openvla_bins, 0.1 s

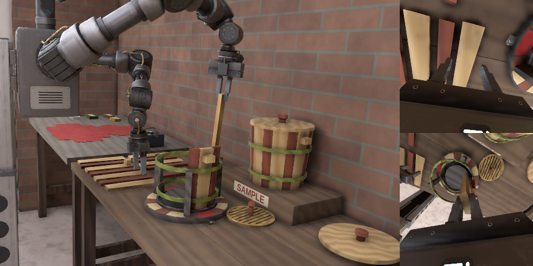R 75 -120 1300, -12 97 21, 94 19 -30, 16. L -241 144 1553, 0 97 23, 52 19 -83, 63. Base. Camera 1311, 6 -98 -20

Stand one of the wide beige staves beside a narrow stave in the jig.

129 129 127 128 123 127 1 128 128 128 128 128 128 145 128 128 128
